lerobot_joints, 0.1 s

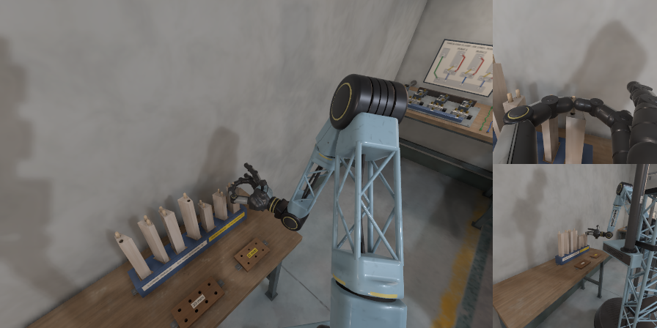R joints 18 47 14 132 -57 -82 87, 690 159 251, 67 74 2, 74 -67 -1, 0, tips 0 -15 158, 30 100 174, 0 8 160, -30 100 174. Torso joints 467. Base. Camera 25 192 909, 76 -10 -64, -13 -99 0
{"j1.pos": 18.4, "j2.pos": 46.6, "j3.pos": 13.5, "j4.pos": 132.2, "j5.pos": -57.1, "j6.pos": -81.6, "j7.pos": 86.7, "grip.pos": 0, "thumb_x.pos": 0.0, "thumb_y.pos": -14.9, "thumb_z.pos": 157.7, "index_x.pos": 30.3, "index_y.pos": 100.0, "index_z.pos": 173.6, "middle_x.pos": 0.0, "middle_y.pos": 8.2, "middle_z.pos": 160.3, "ring_x.pos": -30.3, "ring_y.pos": 100.2, "ring_z.pos": 173.8, "t1.pos": 466.7, "forward.pos": 0.0, "left.pos": 0.0, "turn_left.pos": 0.0}

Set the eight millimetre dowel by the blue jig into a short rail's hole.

{"j1.pos": 18.1, "j2.pos": 47.0, "j3.pos": 13.1, "j4.pos": 132.0, "j5.pos": -57.2, "j6.pos": -82.0, "j7.pos": 86.6, "grip.pos": 0, "thumb_x.pos": 0.0, "thumb_y.pos": -12.6, "thumb_z.pos": 156.3, "index_x.pos": 30.3, "index_y.pos": 100.4, "index_z.pos": 173.4, "middle_x.pos": 0.0, "middle_y.pos": 3.4, "middle_z.pos": 157.6, "ring_x.pos": -30.3, "ring_y.pos": 100.2, "ring_z.pos": 173.8, "t1.pos": 467.0, "forward.pos": 0.1, "left.pos": 0.0, "turn_left.pos": 0.0}
